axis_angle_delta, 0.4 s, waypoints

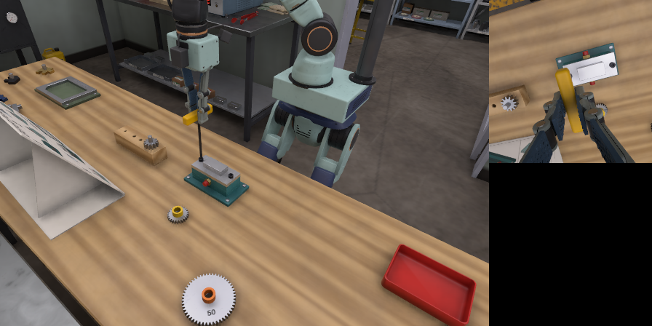R 502 -55 205, 1 1 -100, -1 100 1, 17. Base. Camera 964 439 596, -62 -47 -63, -62 78 3

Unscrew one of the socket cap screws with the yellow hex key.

position: 0.0 0.0 1.0; rotation: 0.00 0.01 -1.00 47.0; gripper: 0.0
base: 0.0 0.0 0.0
